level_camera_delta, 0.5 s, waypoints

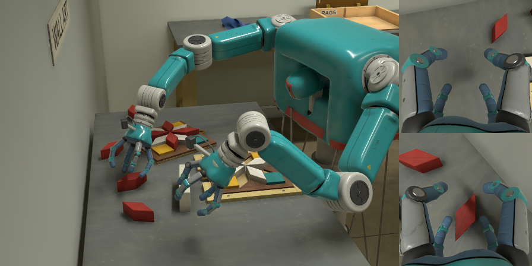R -214 692 1277, -30 76 -57, -36 46 81, 73, tips 0 -44 123, 42 0 123, 0 42 123, -42 0 123. L -30 623 1013, -64 77 5, -50 -46 74, 75, tips 0 45 123, 44 0 123, 0 -44 123, -44 0 123. Base. Camera 759, -1 42 91, 100 2 0

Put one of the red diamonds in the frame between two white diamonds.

R499515500500500501505t500498500i502500500m500503500r497500500 L500500500500500500501t500500500i500500500m500500500r500500500 B500500500
